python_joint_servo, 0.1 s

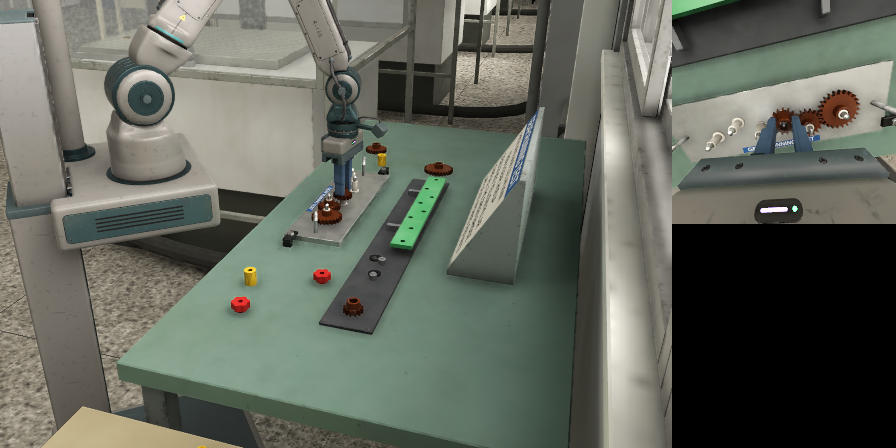R joints -4 34 -15 125 21 23 21, 457 -57 54, -1 0 -100, -74 -68 1, 21. Torso joints 594. Base. Camera -75 -1343 632, 34 84 -43, 93 -37 0
arm.servo_j([-0.077, 0.598, -0.254, 2.189, 0.358, 0.398, 0.362])
arm.gripper.move(0.021)
torso.move(0.594)
base.move(0.000, 0.000, 0.000)

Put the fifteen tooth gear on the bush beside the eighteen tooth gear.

arm.servo_j([-0.068, 0.613, -0.244, 2.188, 0.364, 0.383, 0.357])
arm.gripper.move(0.019)
